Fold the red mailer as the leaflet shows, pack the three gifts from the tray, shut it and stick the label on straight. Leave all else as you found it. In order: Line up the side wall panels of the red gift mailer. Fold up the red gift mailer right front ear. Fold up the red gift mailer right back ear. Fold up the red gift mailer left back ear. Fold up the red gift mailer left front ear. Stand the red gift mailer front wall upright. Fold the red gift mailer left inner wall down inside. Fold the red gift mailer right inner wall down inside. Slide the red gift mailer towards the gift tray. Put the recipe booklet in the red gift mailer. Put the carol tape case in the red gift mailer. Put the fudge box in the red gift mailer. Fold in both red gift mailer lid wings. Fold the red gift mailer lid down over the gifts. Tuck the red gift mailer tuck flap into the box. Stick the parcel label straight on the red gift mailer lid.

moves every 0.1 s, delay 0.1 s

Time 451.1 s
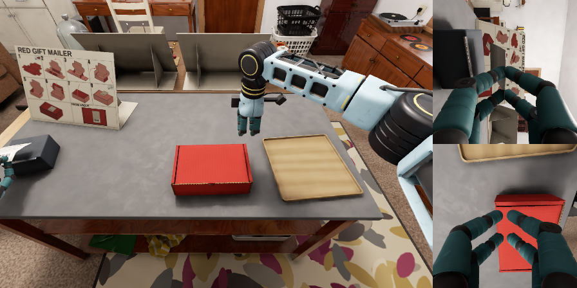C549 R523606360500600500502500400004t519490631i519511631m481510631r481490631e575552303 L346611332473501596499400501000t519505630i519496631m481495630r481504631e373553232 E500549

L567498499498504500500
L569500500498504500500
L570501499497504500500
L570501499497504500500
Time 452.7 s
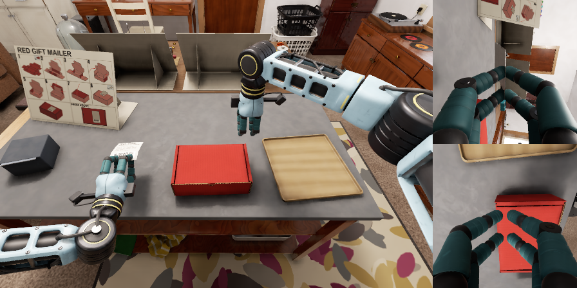C549 R523606360500600500502500400004t519490631i519511631m481510631r481490631e574552303 L438609332487516598498401515000t519505629i519496631m481495630r481504630e379571258 E500549

L569502498497503500500
L569502499497503499500e549530544
L569501499497504499500e553525540
L568501499497504499500
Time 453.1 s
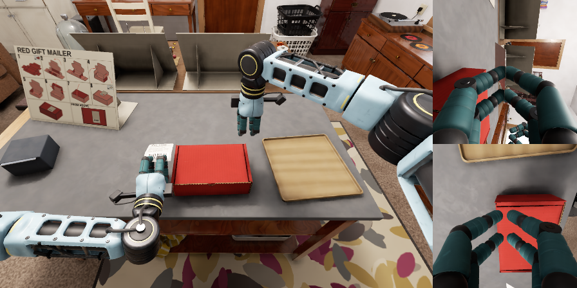C549 R523606360500600500502500400004t519490631i519511631m481510631r481490631e574552303 L462610332490519598499402519000t519505629i519496631m481495630r481504630e393584274 E500549

L568501498496504500500
L568501498496503500500
L568501498497503499500
L560501498497503499500
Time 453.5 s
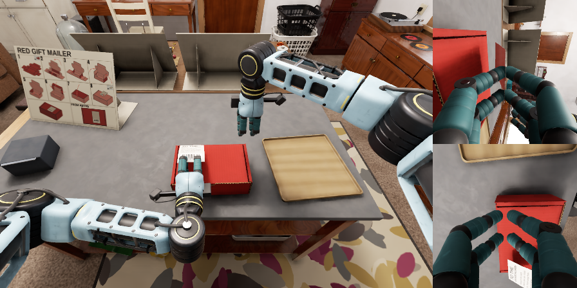C549 R523607360500600500502500400004t519490631i519511631m481510631r481490631e574552303 L485610332494523597499403523000t519505629i519496631m481495630r481504630e413592285 E500549

L538501498
L516501499
Lt499474482
hold
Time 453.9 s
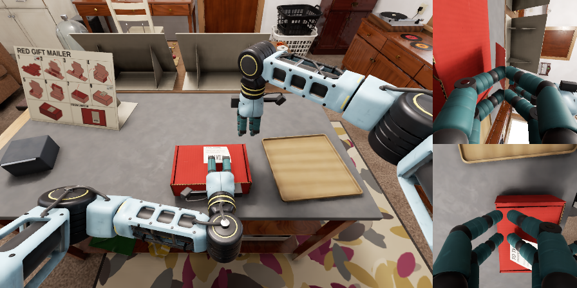C549 R522607360500600500502500400004t519490631i519511631m481510631r481490631e574552303 L501610332496526597499403526000t519505629i519496631m481495630r481504630e427595288 E500549

hold
hold
hold
hold
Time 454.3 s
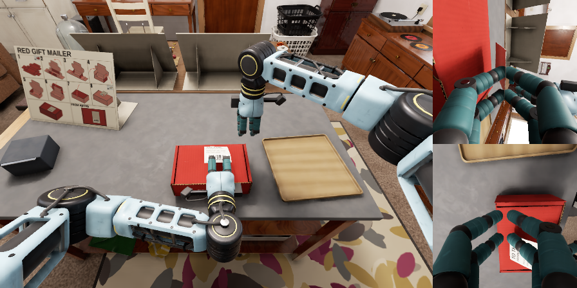C549 R523607360500600500502500400004t519490631i519511631m481510631r481490631e574552303 L501611332496526597499403526000t518506629i519496631m481495630r481504630e427595288 E500549

L499501499
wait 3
R484509501 L499507506498500500500
R468517503500499500500 L499512511496500500500
R454524505 L499516510494500500500
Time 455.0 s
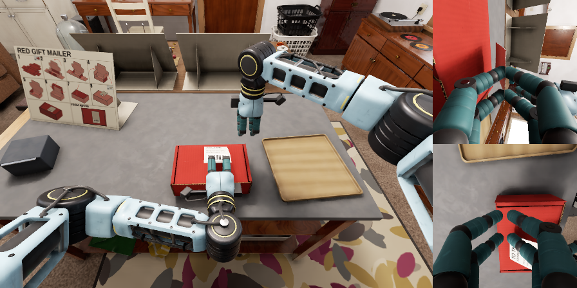C549 R522607360500600500502500400004t519490631i519510631m481510631r481490631e573552303 L501611333496526596499404526000t518506629i519496631m481495630r481504630e427595288 E500549

R453524505500499500500 L499515504493500500500
R467517503 L500512500493500499500
R484509500501499500500 L500509498493500499500
R496503499 L501507498494500500500
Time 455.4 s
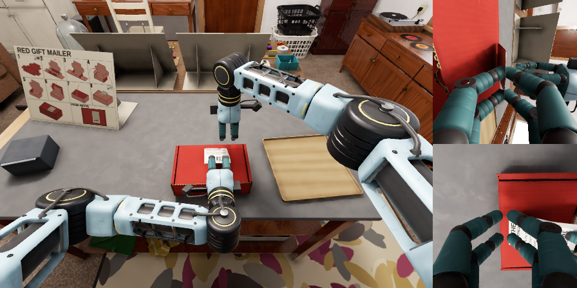C549 R507615362500600499504499400004t519490631i519510631m481510631r481490631e558556304 L501616335496533594499406533000t518505629i519496631m481495630r481504630e427596287 E500549

L501506497494500500500
hold
hold
hold
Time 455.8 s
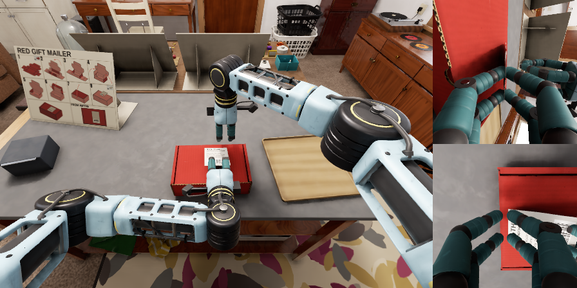C549 R506615362500600500504500400004t519490631i519510631m481510631r481490631e556557304 L501618335496540592498408540000t518505629i519496631m481495630r481504630e427596287 E500549

hold
hold
R496505492501500500500 L502501498500501500500
R492509486502500500500 L503501497
R488512481 L504501496
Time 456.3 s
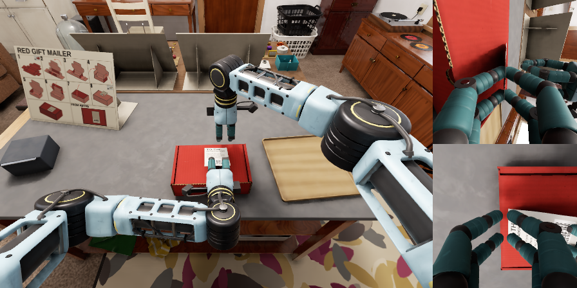C549 R506616362500600500504500400004t519490631i519510631m481510631r481490631e557557304 L501618335496540591498409540000t518505629i519496631m481495630r481504630e427596287 E500549

R488513480502500500500 L504500496
R490513483 L503501497498500500500t501474482m500540462
R493514487501500501500 L501502499496500500500
R496513492 L500503500495500500500
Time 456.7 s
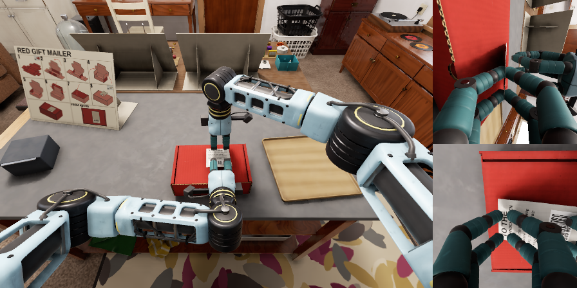C549 R502620356500600503504503400004t519490631i519510631m481510631r481490631e559559304 L502618334497541591498409541000t519505629i519496631m481495630r481504630e428597287 E500549

R498513496 L500503500494500500500
R499512498e499500499 L500503500494500500500
R500511499501500500500 L500502500495500500500
R500510499 L500502499497501500500
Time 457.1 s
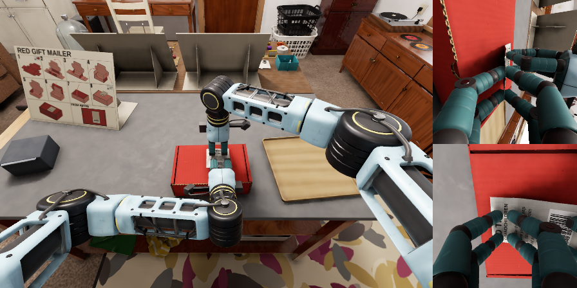C549 R500624354500600503504503400004t519490631i519510631m481510631r481490631e560561304 L502619334497547588498412547000t519505629i519496631m481495630r481504630e428597287 E500549

R500510499
R501510499r500499500 L500501499499500500500
hold
Rm500500501
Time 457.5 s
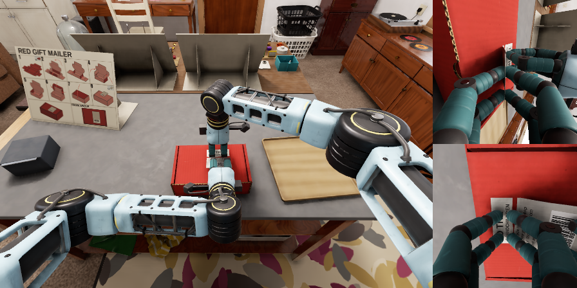C548 R500626354499600504504504400004t519490631i519510631m481510631r481490631e560561305 L502620335498550587498413550000t519505629i519496631m481495630r481505631e427597287 E500549

hold
Rt500503499i500495498m500495498r500505498
Rt500507497i500490496m500490496r500510496 Lt499480488i500534473m500533474r500466474
Rt500508497i500488495m500488495r500513495 L501501500t500493497i500513493m500513493r500487493
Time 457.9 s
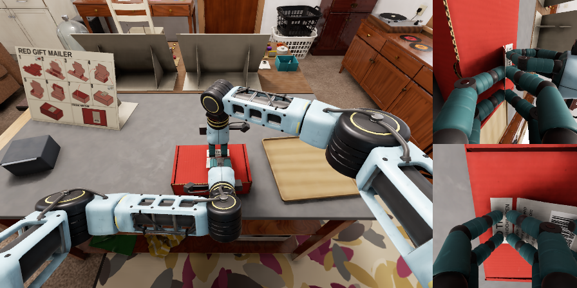C548 R500626355500600504504504400002t519491630i519508630m481509630r481492630e560561305 L502620335497550587498413550000t519505629i519496631m481495630r481505631e427597288 E500549

Rt500507497i500490495m500490495r500511495 L501502500t500501500i500499500m500499500r500501500
Ri500492496m500491496r500510496 L501502499t500503500i500497500m500497500r500503500
Rt500505498r500509496 L501502498t500505500i500495500m500495500r500504500
L500502497t500510501i500489500m500491500r500510500
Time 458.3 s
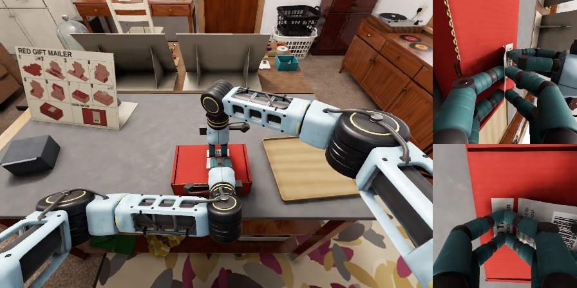C548 R500626355500600505504505400000t519493629i519505628m481506629r481495629e560561305 L502620334497550587498413550000t519508630i519493631m481492630r481507631e428597287 E500549

L501501495t500507501i500488500
L500501494i500490499r500506500
L501500493i500494499
Rt500505498 L500500493i500498498
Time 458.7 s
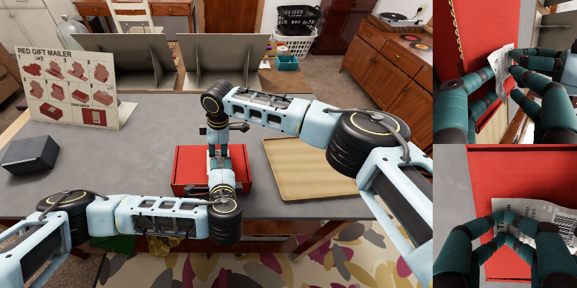C549 R500626354499600504504504400000t519493629i519505628m481506629r481495629e560561304 L502620333497550587498413550020t519516631i519480632m481484631r481516631e428597287 E500549

Ri500492496r500509496 L500499493i500501498
Rm500490496r500510496 L500499494i500503498
Ri500491496 Li500504498
Rt500506498r500510495 L500500495i500505498
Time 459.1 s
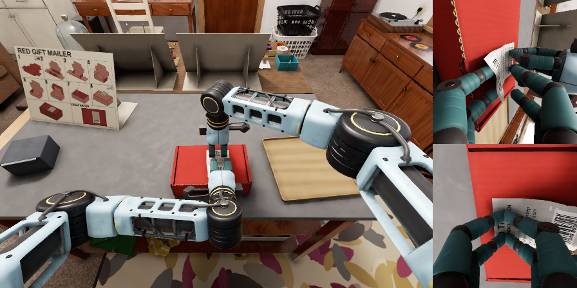C549 R500626354499600504504504400000t519493629i519505628m481506629r481495629e560561304 L502620332498550587498413550021t519516631i519479631m481484631r481516631e427597287 E500549

hold
Li500505499
Rt500505498 Li500505499
Ri500492496m500491496r500509496
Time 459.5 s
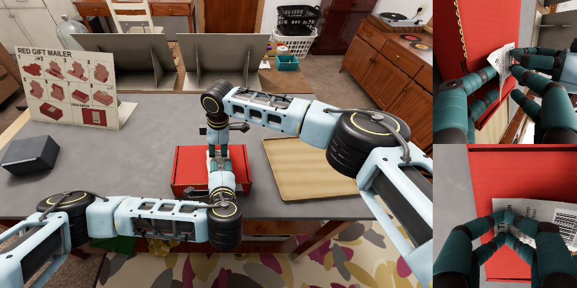C549 R500626354499600504504504400000t519494629i519505628m481506629r481495629e560561304 L502620332498550587498413550017t519516631i519482631m481484631r481516631e428597287 E500549

hold
L500500498i500503499
hold
hold
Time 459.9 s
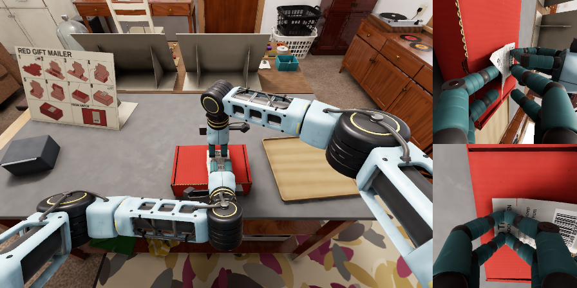C549 R500626354499600504504504400000t519494629i519505628m481506629r481495629e560561305 L502620331497550587498413550015t519516631i519485631m481484631r481516631e428597287 E500549

hold
Li500501500
hold
hold
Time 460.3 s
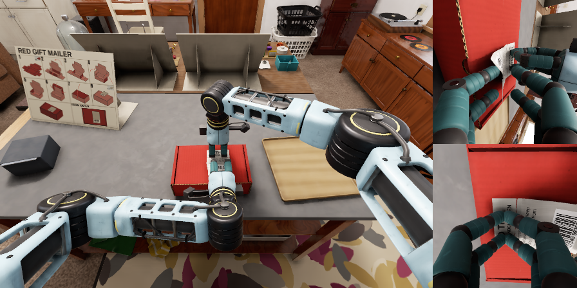C549 R500626354499600504504504400000t519494629i519505628m481506629r481495629e560561305 L502620331497550587498413550014t519516631i519485631m481484631r481516631e428597287 E500549

hold
L500501498i500499500
L500501497
hold
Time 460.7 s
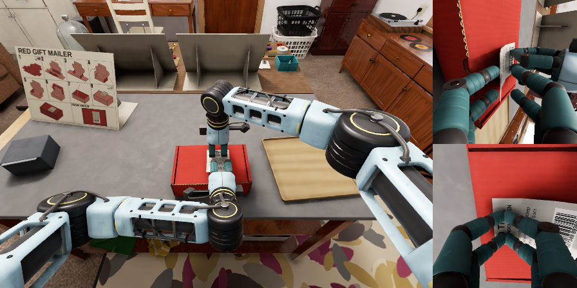C549 R500626355499600504504504400000t519494629i519505628m481506629r481495629e560561305 L502620331497550587498413550014t519516631i519485631m481484631r481516631e428597287 E500549

hold
hold
hold
hold
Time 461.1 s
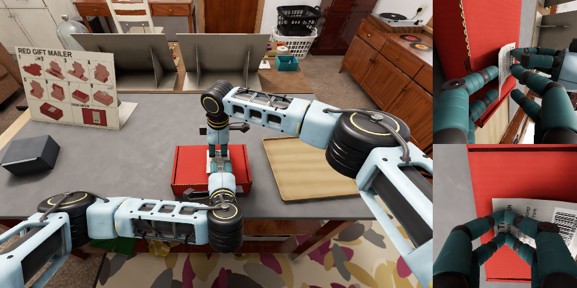C548 R500626355499600504504504400000t519494629i519505628m481506629r481495629e560561305 L502620330497550587498413550015t519516631i519484631m481484631r481516631e428598287 E500549

hold
L501502501
hold
hold
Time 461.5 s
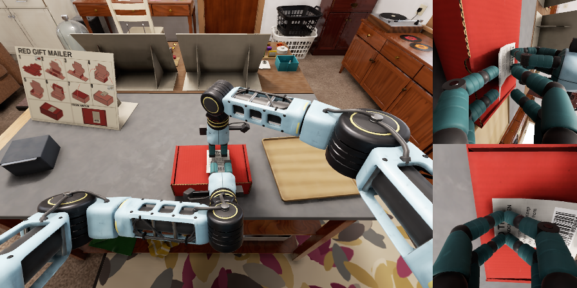C548 R500626355499600504504504400000t519494629i519505628m481506629r481495629e560561305 L502620331497550587498413550015t519516631i519484631m481484631r481516631e428598287 E500549

hold
Rt500504499i500493497m500492497r500508497 L500500493
R501508498t500493502i500505501m500504501r500496501 L500499486
R501508497t500472504i500528504m500527504r500473504 L497496481498500500500
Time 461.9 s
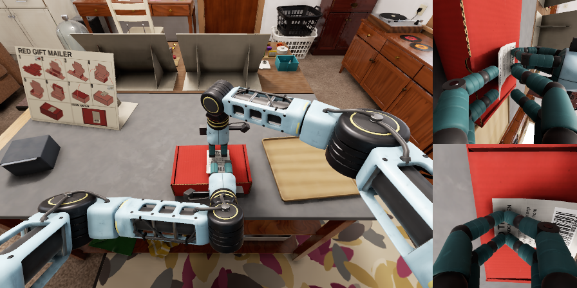C549 R500626355499600504504504400000t519493629i519505628m481506629r481495629e560561305 L502620330497550587498413550015t519516631i519484631m481484631r481516631e428598287 E500549

R501508497t500459503i500544503m500543503r500457503 L493491480496500500500
R501508497t500460502i500545501m500545501r500454501 L485484483491500500500e490494503
R500510496t500467497i500542498m500542497r500463497 L478478488488499500500
R500511493t500488498i500539495m500539495r500484497 L472474491485499500500
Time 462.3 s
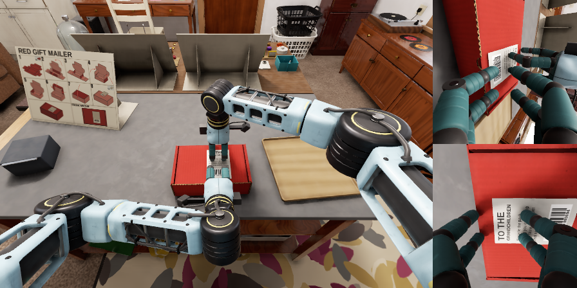C549 R501625354499600504504504400063t519454632i519532631m481532631r481455632e560561305 L499616323498555583498417555015t519516631i519484631m481484631r481516631e427598286 E500549

R500510492t500498499i500533494m500532494r500497499 L469473492484499500500
R501508493t500504501i500524495m500507499r500503501 L465478496483499500500
R501505495m500494502 L462483500482499500500
R501503495t500503501i500496503m500490504r500504501 L459488503482499500500
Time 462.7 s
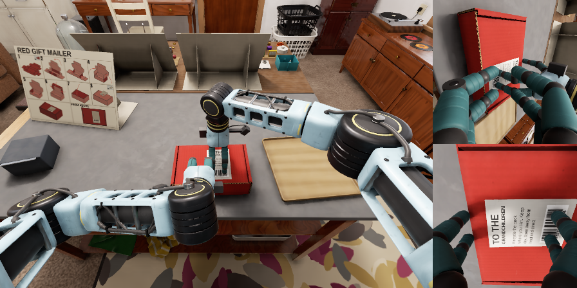C549 R501627352500600503504503400105t519447631i519568626m481564627r481446631e561562304 L488607320498571571497429571015t519516631i519484631m481484631r481516631e419595286 E500549

R501504494t500509501i500478506m500482505r500513501 L459489504482500500500e464479496
R501504494i500476506m500484504 L459489505483500500500e461469498
R501505494i500483504m500483504 L459489505483500500500e459461498
R501507495t500508501i500483503m500484503r500511501 L459490505482499499500e460459494
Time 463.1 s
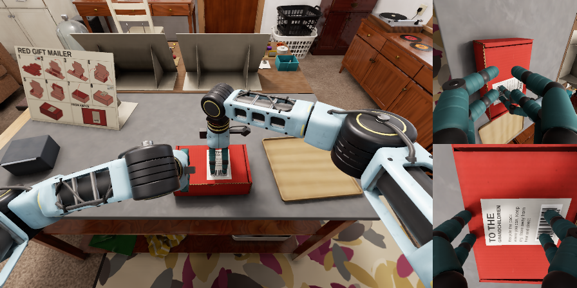C549 R501626351499600503504503400091t519451631i519557630m481557630r481451631e562561305 L474604321498584555498445584015t519516631i519484631m481484631r481516631e407589284 E500549

R501508496t500508500i500483502m500484502r500512501 L461490505482499499500e464460492
R501508495t500509501i500482502m500483502r500514501 L473493504e475471493
R501508494502500500500 L486496502
R501508493t500508501i500488502m500489502r500512501 L497500500498500500500
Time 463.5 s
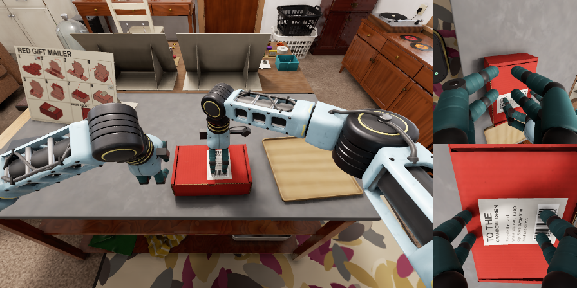C549 R501626350500600503504503400088t519449631i519553631m481553631r481449631e563561304 L462601322499592539496461592015t519516631i519484631m481484631r481516631e395576281 E500549

R501508493t500506501i500491502m500492502r500509501
R501509496t500499500i500496500m500496500r500499500 L501501500
R501510496t500500499i500497500r500502500
R501510496i500502499m500503499r500499499
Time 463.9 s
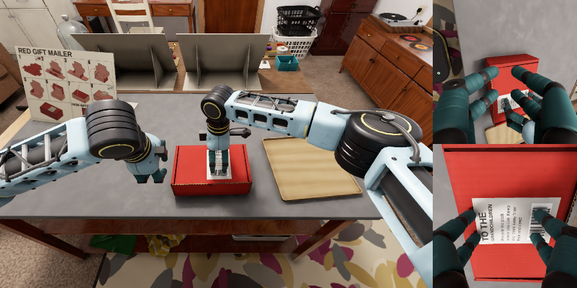C548 R501626348500600503504503400075t519454632i519545631m481545632r481456632e564561305 L462600323499593538497462592015t519516631i519484631m481484631r481516631e393575281 E500549

R501510495i500502500m500503500
R501510495t500496500i500505500m500505500r500496500
R501509494
R501509493
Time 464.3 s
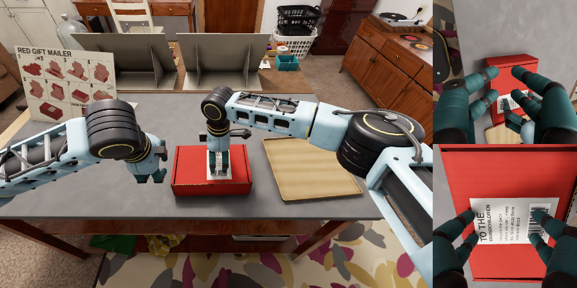C549 R501626347500600503504503400075t519452631i519543631m481543631r481452631e565561304 L462600322499593538496462592015t519516631i519484631m481484631r481516631e394575280 E500549

R501510493
R501510493
R501510493
R501510493
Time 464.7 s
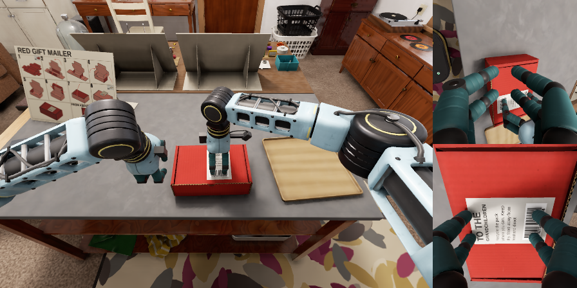C549 R501626346500600503504503400078t519449631i519543631m481543631r481449631e565561304 L462600322499593538496462592015t519516631i519484631m481484631r481516631e393575280 E500549

R501510493
R502508494
R502505496503500500500
R502497497t500504500i500502500m500502500r500506500
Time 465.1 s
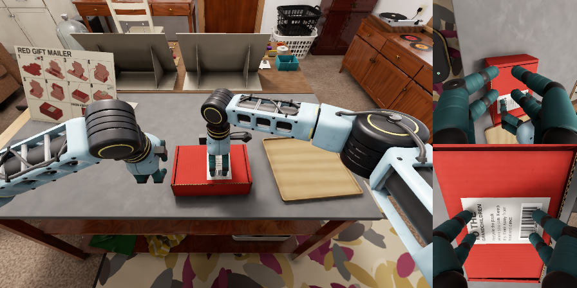C549 R501626344500600503504503400078t519449631i519543631m481543631r481449631e566561304 L462600322499593538496462592015t519516631i519484631m481484631r481516631e394575280 E500549

R502485498502500500500t500508500r500509500
R503466501499500500500t500499500i500505500m500505500r500500501
R508450503497501500500i500506500m500506500r500495500e504474501
R524451502496504500500t500495500
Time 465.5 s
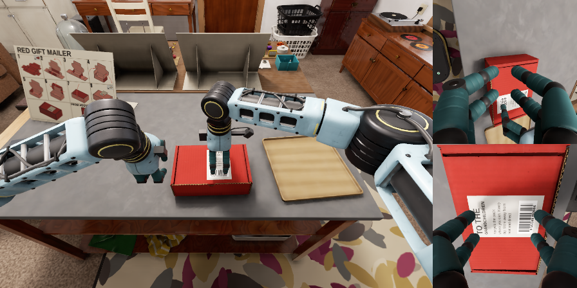C549 R501619344500600503504503400078t519452631i519547631m481547631r481453632e568559304 L462600322499593538496462592015t519516631i519484631m481484631r481516631e393575280 E500549

R541459500497506500500
R555470498498508500500
R561475497499509500500
R563477496499510499500e546487482
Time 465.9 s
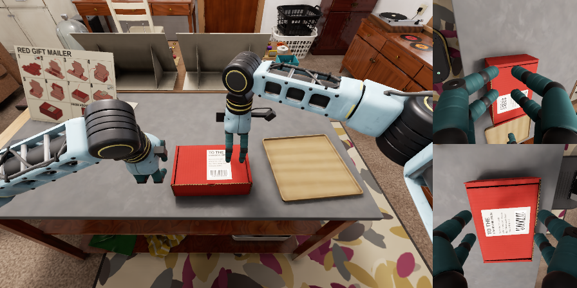C549 R515605344499600501497501400085t519449631i519551631m481551631r481449631e577552302 L462600322499593538496462593015t519516631i519484631m481484631r481516631e393575280 E500549

R559478497499509499500
R541485497499506499500
R521493498
hold
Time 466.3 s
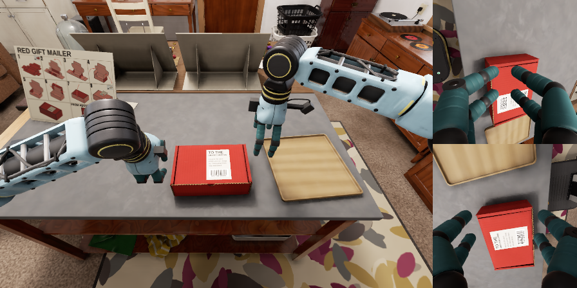C549 R532598344499600501487501401085t519449631i519551631m481551631r481449631e592549296 L462600322499593538497462592015t519516631i519484631m481484631r481516631e393575280 E500549

hold
hold
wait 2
L500501498
hold
